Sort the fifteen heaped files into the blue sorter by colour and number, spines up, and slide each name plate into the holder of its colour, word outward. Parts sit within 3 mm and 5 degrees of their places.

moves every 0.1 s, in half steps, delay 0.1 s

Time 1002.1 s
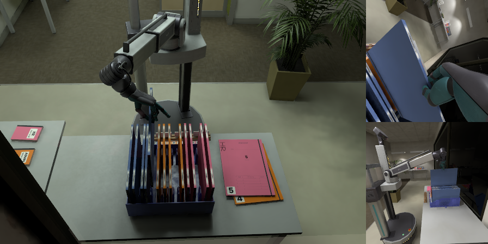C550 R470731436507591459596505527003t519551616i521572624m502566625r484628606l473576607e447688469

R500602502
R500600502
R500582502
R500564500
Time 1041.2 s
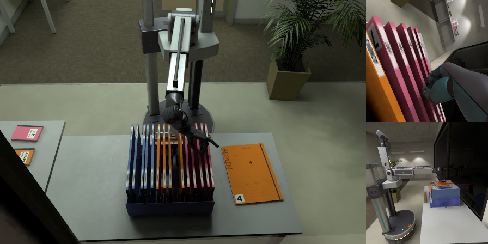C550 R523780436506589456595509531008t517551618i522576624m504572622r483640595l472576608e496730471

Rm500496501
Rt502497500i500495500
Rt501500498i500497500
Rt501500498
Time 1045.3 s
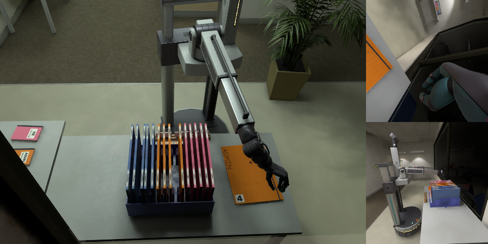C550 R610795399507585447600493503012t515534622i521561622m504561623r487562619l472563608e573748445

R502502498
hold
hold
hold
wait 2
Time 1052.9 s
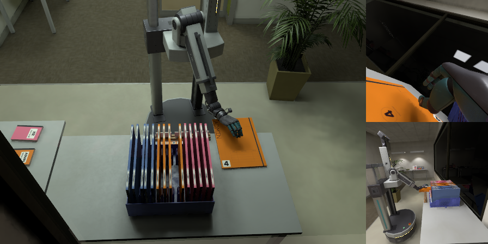C550 R584829504541556428528417452026t515527622i521568623m504568623r487569620l472570608e544806567

B435471501
B437472501
B440473501
B444475500
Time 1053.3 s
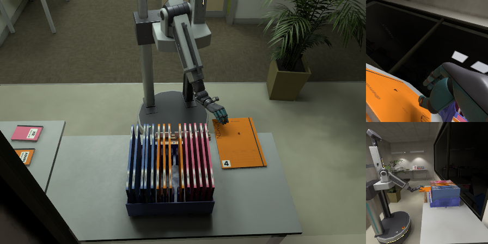C550 R567829528541556428528417452026t515527622i521568623m504568623r487569620l472570608e527806590

B449477500
B456481501
B463484501
B471487500
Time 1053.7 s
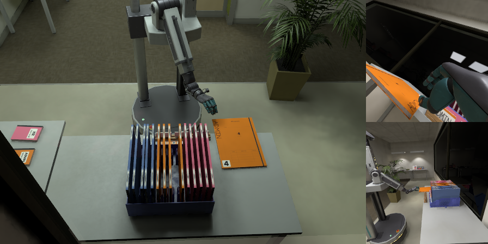C550 R554829545542556428528417452026t515527622i521568623m504568623r487569620l472570608e515806607

B480491500
B490496500
hold
hold
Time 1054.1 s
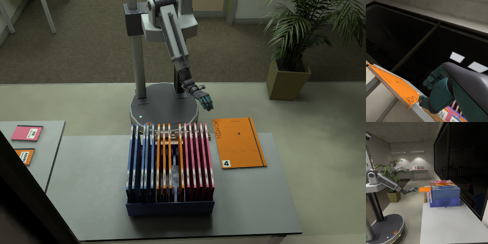C550 R551829549541556428528417452026t515527622i521568623m504568623r487569620l472570608e511806611

hold
hold
hold
hold
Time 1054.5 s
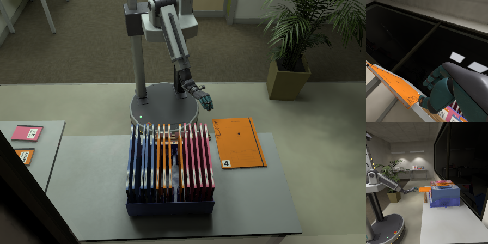C550 R551829549541556428528417452026t515527622i521568623m504568623r487569620l472570608e511806612

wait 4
R498502498
hold
R498500498
hold
R494500497
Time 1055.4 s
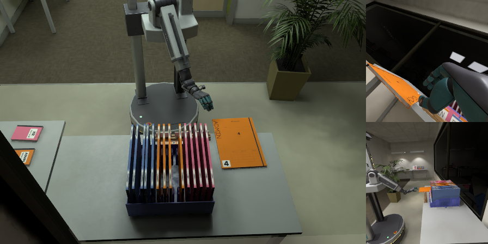C550 R551829549541556428528417452026t515527622i521568623m504568623r487569620l472570608e511806612

R470502499
R450502499500502500500
R460502498
hold
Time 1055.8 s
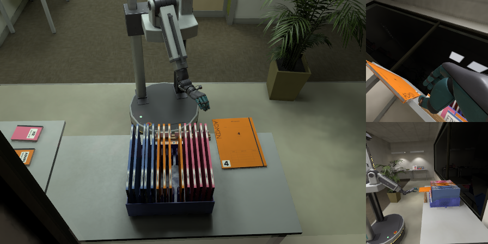C550 R544829550541556428528417452026t515527622i521568623m504568623r487569620l472570608e506806612

hold
hold
R498500500 B501504500
B506513500
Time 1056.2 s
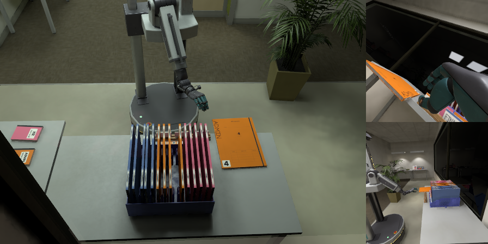C550 R544829550541556428528417452026t515527622i521568623m504568623r487569620l472570608e506806612

B511523500
B511524500
B507515500
R496496500500500498500
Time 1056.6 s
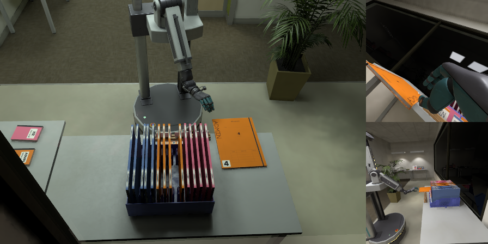C550 R554830548541556428528417452026t515527622i521568623m504568623r487569620l472570608e515806610

hold
hold
hold
R502502498
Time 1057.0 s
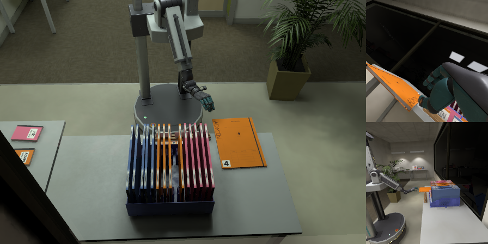C550 R553829548541556428528417452026t515527622i521568623m504568623r487569620l472570608e515806610

hold
hold
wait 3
R501530494
R503558488
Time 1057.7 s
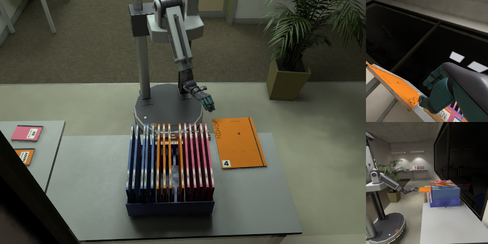C550 R553830548541556428528417452026t515527622i521568623m504568623r487569620l472570608e515808610

R510572479
R515564469
R522542458
R527514450
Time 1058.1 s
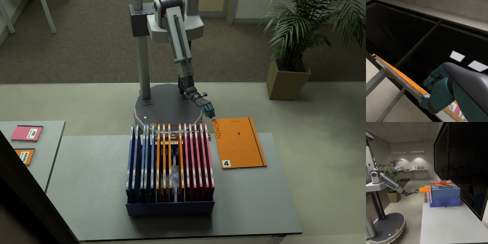C550 R555843543541555428527417452026t515527622i521568623m504568623r487569620l472570608e518820603

R531500447
R529498450
R519500466
R508498483
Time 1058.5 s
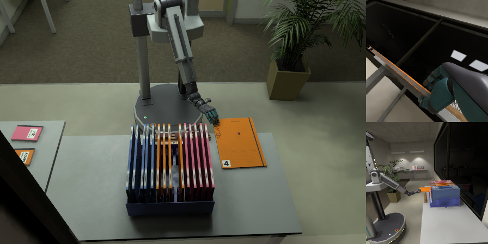C550 R562844532541556428528417452026t515526622i521568623m504568623r487569620l472570608e523821595

hold
hold
hold
Ri501495500m500494501r500495501l502502500
Rt501511500i501490498m500491498
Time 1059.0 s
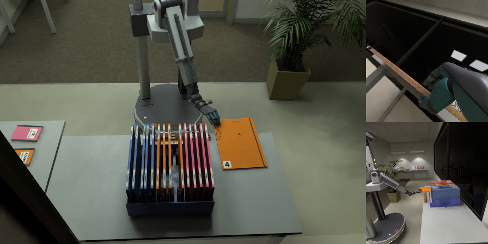C550 R562844531541556428528417452026t515526622i521567623m504567623r487568620l472570608e523821594

Rt502518498i500488498m500491498r500494500l501502500
R500500498i499488497m500489496r500493499l500502500
Ri499488496m500489495r500494499l499503500
Ri500488496
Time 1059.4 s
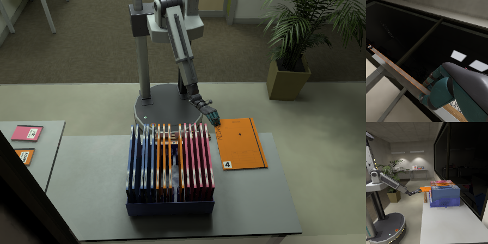C550 R562844531541555427527416452014t516532623i521561622m503561623r487561620l473573608e523821594

Ri500489497r501495499l499503500
Ri499490497m501491496r501494499
Rr501492498l500501500
Ri499491497r501491497
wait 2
R500472500501500514500r500500499
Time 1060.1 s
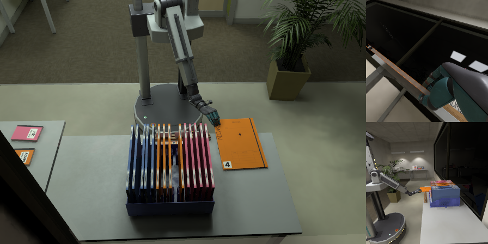C550 R562844531542554427527416453014t516531624i522560622m503560622r488558620l472576607e523822594

R504440500493496529500
R510418501483490537500r499501499
R514414501477482536500t499511497i499490497m500495498
R520416502473474536500t498508498
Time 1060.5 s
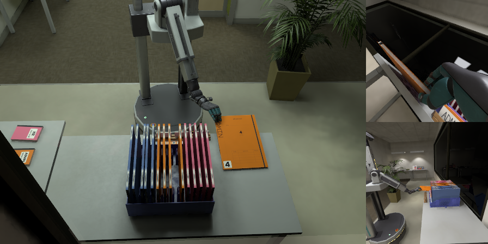C550 R564831531534555424545419463008t518535623i522560622m504555620r487558619l472576607e523807594

R524422502473468532500t497507498r500500501
R530424501475462530500
R536426499479458528500
R544428500487456529500
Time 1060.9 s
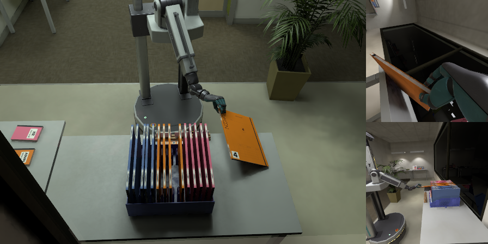C550 R570815532540549423569429491006t516534623i521556621m503554620r487558620l472576607e520792588

R550430501495458532500
R560432500504462539500
R566438500510470543500
R570442499514478545500
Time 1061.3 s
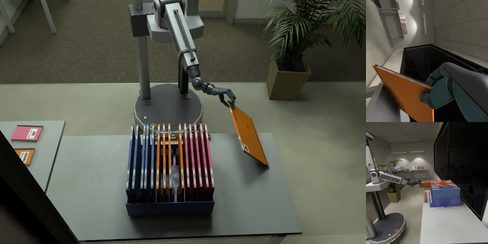C550 R582801533547559434585449514006t516534623i521556621m503554619r487558620l472576607e527770579

R574448499516484548500
R580454500517488550500
R588460502517492550500
R598468503513496551500
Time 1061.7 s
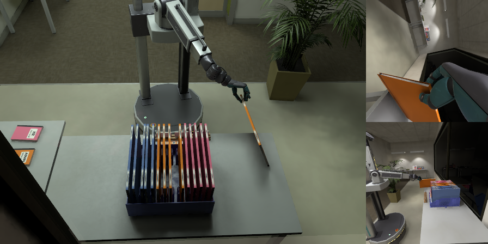C550 R598791533529580447596479520006t516534623i521556621m503554619r487558620l472576607e548748571

R600476505509498551500
R588484504504500543500
R570490505501502534500
R540496502
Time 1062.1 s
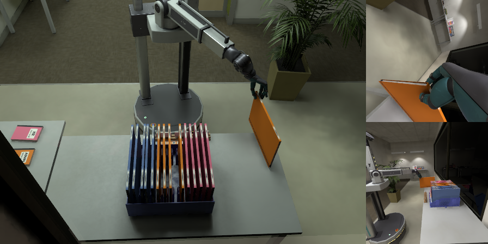C550 R615788534503588452597508521006t515534623i521556621m503554619r487558620l472576607e571738568

R514496501499500506500
R498498500
hold
Rt500506498i500496498
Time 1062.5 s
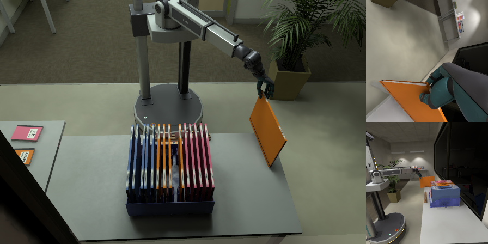C550 R620787535495588452597517520006t515534623i521556621m503554620r487558620l472576607e580735568

R498500498t500502500i500499500m500499500
Rt500499500i500501500m500501500
Rr500501500l500501500
Rt500499500i500501500m500501500r500502500l500502500
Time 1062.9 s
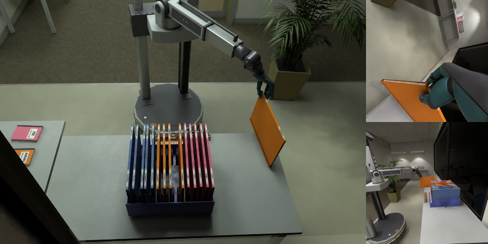C550 R620787535495588452597516520009t515533624i521557621m503555620r487558620l472576607e580736568

Ri500501500m500502500
Rt500497499i500503500m500503500r500504500l500504499
Rl500502500
Rt500496499i500505501m500504501r500505500l500501500
Rt500498499i500506501m500505502l500498500
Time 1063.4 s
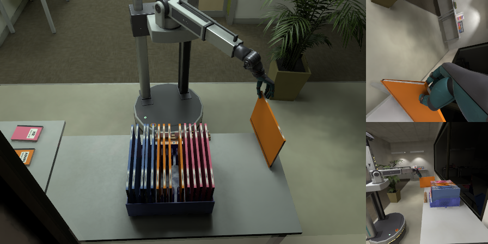C550 R620787535495588452597516520014t515530623i521560621m503558620r487563620l472580607e580735568

R499500494i500506502m501505503l500497500
R495500465502498496500t500501499m501504502l500497500
R492498433505494492500t500501500l501497501
R492496411505492488500i500499500
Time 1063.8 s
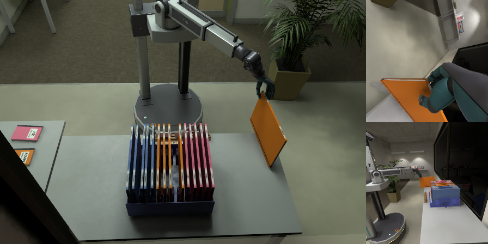C550 R619787530497588453597515521021t515529622i521566623m504564623r487566620l472576607e578736561

R491496399505492488500m500501500l500497501
R492498397507492489500l500497500
R492498397507492489500i500499500
R490496409505492488500l500497500
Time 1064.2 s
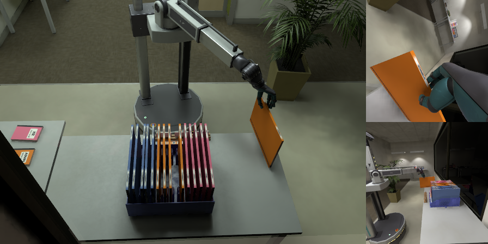C550 R618787513506590456596507527021t515530622i521566623m504565623r487566620l472573608e576737544

R491496423505492490500l500497500
R494498453l500497500
Rl500497500
hold
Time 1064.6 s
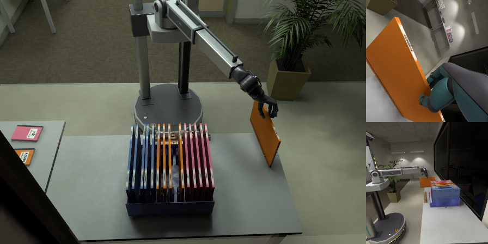C550 R618787497514591461595500532020t515530622i521565623m504565623r487566620l472569608e573738526

hold
hold
hold
R498498500
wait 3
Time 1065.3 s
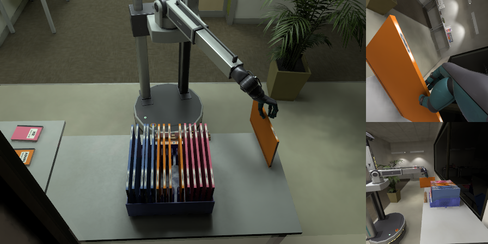C550 R617787497513591460595500532021t515529622i521565623m504565623r487566620l472568608e573738526

Rt502518497i500493499m500495501r501511500l501506500
Rt505528491r501518502
Ri500493499m500496500r501518501l500506500
Rt505526486i500490498r499518500l500504500
Rt507534475i499488497m500497498r498518498
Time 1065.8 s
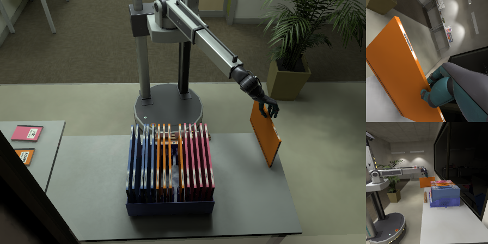C550 R617787497513591460595500532005t517543620i522564623m504562624r488583621l473574608e573737526

Rm500496498r498517497
Rt506532477i499486497m500493497r498517496
Rt505528480i499481496m500488496r499517494
Rm500486495r499517493
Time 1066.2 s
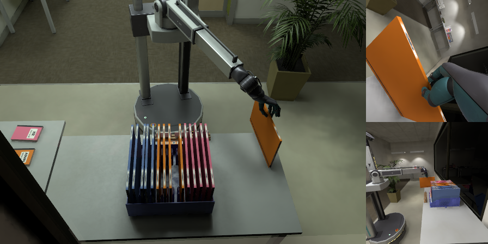C550 R617787497513591460595500532004t519548618i521568623m504565624r486602618l473576607e573738526

R498498500r499516492
Rt504528480m501488495r498516491
hold
R496494500
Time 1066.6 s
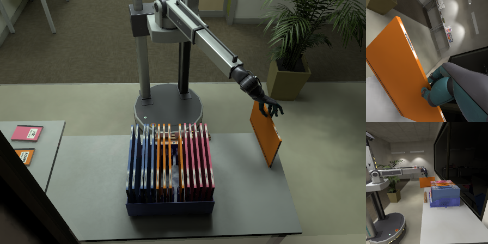C550 R617787497513591460595500532003t518546619i522566623m503563624r484625608l473576607e573737526

R490470499
R480440496
R454416494
R428402493500502500500
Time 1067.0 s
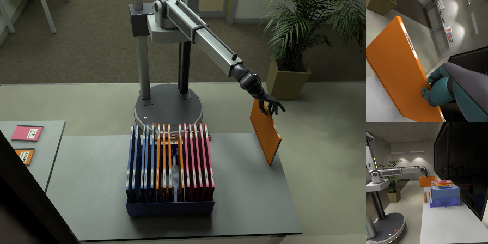C550 R615779497513591460595500532003t519546619i522566623m503563624r483629605l473576607e569728526

R412400492500502502500
R409400489
R409402489500500502500
R411400490
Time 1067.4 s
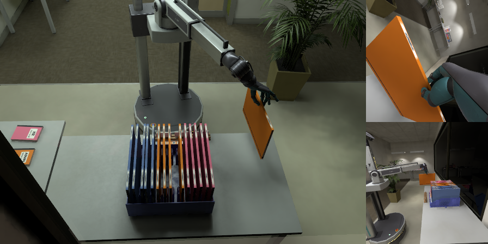C550 R597758495512591460595501531003t519546619i522566623m503563624r483629605l473576607e553711526

R411402490
R409402487502502502500
R409402487
R409404489500502502500
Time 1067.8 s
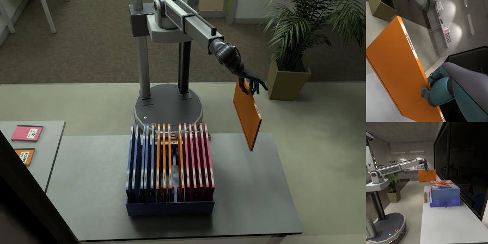C550 R581741494511591460595502531003t519546619i522566623m503563624r483629605l473576607e541697525

R401414489
R391426486500500502500
R383446485500500504500
R375464484500502504500
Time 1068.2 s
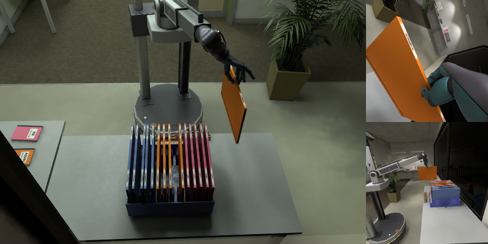C550 R557722491510591459595503530003t519546619i522566623m503563624r483629605l473576607e519679523

R369482484
R367492484502502502500
R367498484
R367498484500502504500
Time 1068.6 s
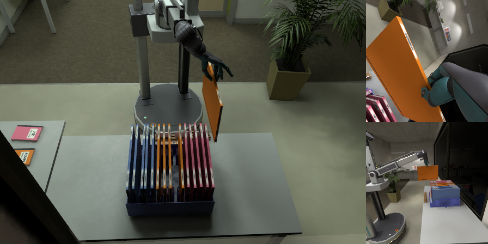C550 R531718488508591459596504529003t519546619i522566623m503563624r483629605l473576607e496677521

R369498484
R373498484500502504500
R391500486
R415500488
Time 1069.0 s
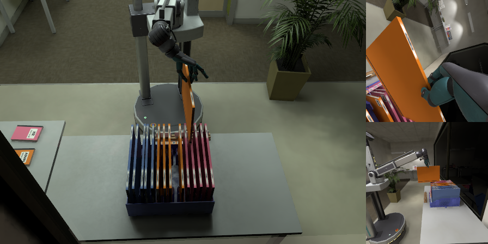C550 R504718485506591459596506528003t519546619i522566623m503563624r483629605l473576607e474677518

R452498494
hold
R498498500
hold
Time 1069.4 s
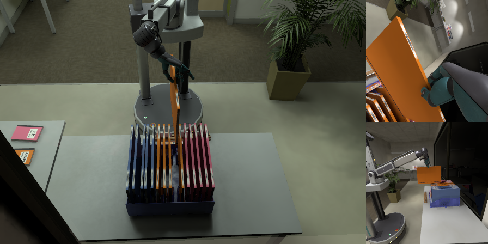C550 R495718484506591459596507528003t519546619i522566623m503563624r483629605l473576607e469676518

B501500500
B507499500
B518496500
B530494500
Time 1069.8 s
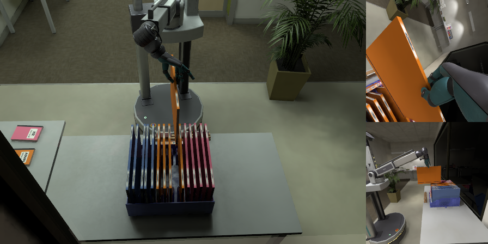C550 R495718483506591458596507528003t519546619i522566623m503563624r483629605l473576607e469676514

R499504490502500500500 B542492500
B550490500
B555488501
B557488501
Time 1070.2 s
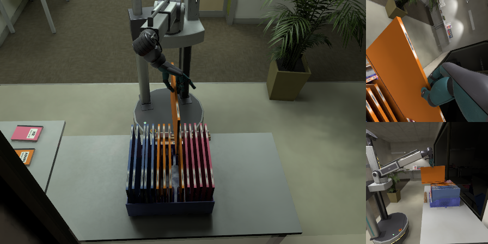C550 R496719463505591459596507528003t519546619i522566623m503563624r483629605l473576607e470676493

B556489500
B551490500
R502496502 B543491500
B532493500
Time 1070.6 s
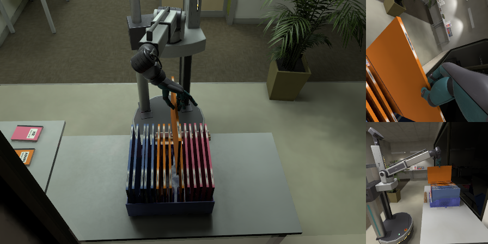C550 R497719440505591459596507528003t519546619i522566623m503563624r483629605l473576607e471676472

B519496500
hold
hold
hold
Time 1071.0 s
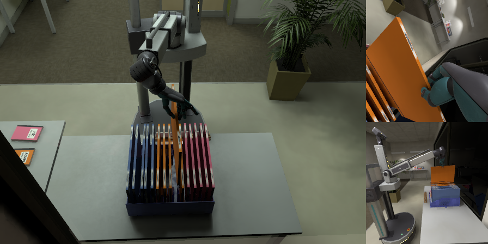C550 R497718434506591459596507528003t519546619i522566623m503563623r483629605l473576607e471676467

hold
hold
R500498500
hold
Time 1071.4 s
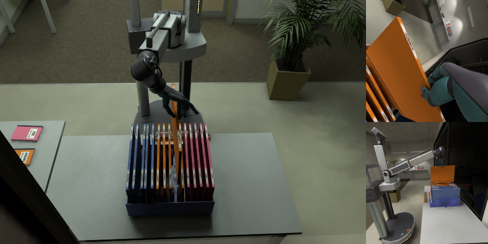C550 R497718434505591459596507528003t519546619i522566623m503563623r483629605l473576607e471676467

hold
hold
hold
R500498504500506498500
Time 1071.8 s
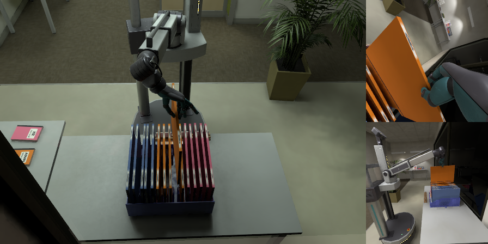C550 R497718434505591459596507528003t519546619i522566623m503563623r483629605l473576607e471676467

R501500506500510498500
R501500506500508500500
hold
hold
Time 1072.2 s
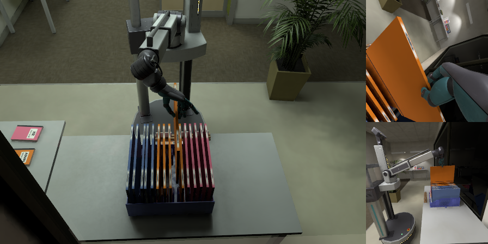C550 R497719435504591459597506523003t519546619i522566623m503563623r483629605l473576607e471677470

R498504500
R498534500
R500568500
R500592502
